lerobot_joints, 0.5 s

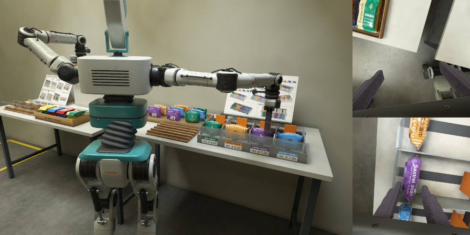R joints 88 125 -91 72 -89 88 -120, 51 -759 123, 0 0 -100, 92 -40 0, 46. L joints -23 126 35 107 123 -87 34, 396 332 292, 0 0 -100, 0 -100 0, 128. Torso joints 363. Base. Camera -1085 -339 531, 95 4 -30, 5 -100 2
{"right_j1.pos": 88.5, "right_j2.pos": 125.3, "right_j3.pos": -90.9, "right_j4.pos": 72.0, "right_j5.pos": -88.5, "right_j6.pos": 87.9, "right_j7.pos": -120.0, "right_grip.pos": 36, "left_j1.pos": -22.7, "left_j2.pos": 125.6, "left_j3.pos": 34.9, "left_j4.pos": 107.5, "left_j5.pos": 123.1, "left_j6.pos": -86.9, "left_j7.pos": 34.3, "left_grip.pos": 100, "t1.pos": 362.8, "forward.pos": 0.0, "left.pos": 0.0, "turn_left.pos": 0.0}

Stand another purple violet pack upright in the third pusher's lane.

{"right_j1.pos": 85.4, "right_j2.pos": 126.0, "right_j3.pos": -83.2, "right_j4.pos": 93.7, "right_j5.pos": -86.9, "right_j6.pos": 93.0, "right_j7.pos": -98.7, "right_grip.pos": 36, "left_j1.pos": -22.7, "left_j2.pos": 125.6, "left_j3.pos": 34.9, "left_j4.pos": 107.5, "left_j5.pos": 123.1, "left_j6.pos": -86.9, "left_j7.pos": 34.3, "left_grip.pos": 100, "t1.pos": 362.3, "forward.pos": 0.0, "left.pos": 0.0, "turn_left.pos": 0.0}
